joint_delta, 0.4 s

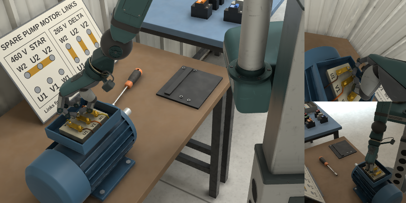R joints -91 46 108 -13 7, 29 585 207, -8 5 -100, 8 100 4, 0, tips 10 37 106, 25 55 109, 6 44 71. Torso joints 774. Base. Camera -720 336 868, 77 5 -64, 1 -100 -6

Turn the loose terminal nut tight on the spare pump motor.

R500501500499500500t507504497i497497498m500500500 B500500500
